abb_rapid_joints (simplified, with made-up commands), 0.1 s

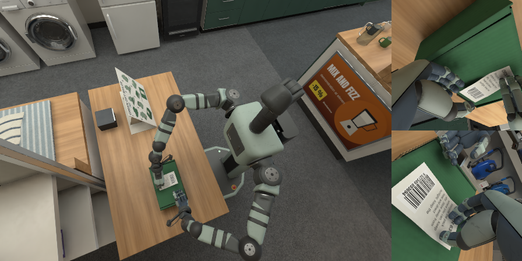R joints 101 9 47 77 12 -20 -93, 536 32 93, 8 -1 -100, 9 100 0, 22, tips 12 21 105, 17 55 105, 3 56 105, -11 56 102. L joints 88 55 69 98 33 -32 74, 474 125 128, 21 -97 -11, 34 -4 94, 26, tips 13 -20 104, 18 -59 105, 3 -59 105, -11 -59 102. Torso joints 772. Base. Camera 494 227 1197, -21 -36 -91, -94 32 9
T_ROB_R: MoveAbsJ [101.1,9.4,47.4,76.8,12.3,-20.5,-92.6], v10, fine, tool0;
T_ROB_R: g_MoveTo 21.6;
T_ROB_R: Set_thumb [12.3,21.3,104.7];
T_ROB_R: Set_index [17.4,54.9,105.1];
T_ROB_R: Set_middle [3.5,56.0,105.3];
T_ROB_R: Set_ring [-10.5,56.4,102.4];
T_ROB_L: MoveAbsJ [88.2,55.0,69.3,97.6,33.5,-32.3,73.9], v10, fine, tool0;
T_ROB_L: g_MoveTo 26.0;
T_ROB_L: Set_thumb [12.6,-19.9,104.3];
T_ROB_L: Set_index [17.6,-58.5,105.4];
T_ROB_L: Set_middle [3.4,-58.5,105.2];
T_ROB_L: Set_ring [-10.6,-59.1,101.9];
Set_torso [771.5];
Set_base [0.0,0.0,0.0];

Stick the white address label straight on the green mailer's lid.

T_ROB_R: MoveAbsJ [99.9,8.9,46.9,75.8,12.3,-20.4,-92.9], v80, fine, tool0;
T_ROB_R: g_MoveTo 33.6;
T_ROB_R: Set_thumb [11.8,16.8,105.4];
T_ROB_R: Set_index [17.7,70.7,107.1];
T_ROB_R: Set_middle [3.4,56.9,105.4];
T_ROB_R: Set_ring [-10.5,56.0,102.4];
T_ROB_L: MoveAbsJ [88.0,54.6,69.2,96.9,33.4,-32.7,73.9], v30, fine, tool0;
T_ROB_L: g_MoveTo 26.4;
T_ROB_L: Set_thumb [12.7,-19.3,104.3];
T_ROB_L: Set_index [17.7,-59.1,105.5];
T_ROB_L: Set_middle [3.8,-59.0,104.6];
T_ROB_L: Set_ring [-10.5,-59.2,101.8];
Set_base [0.1,-0.2,0.0];
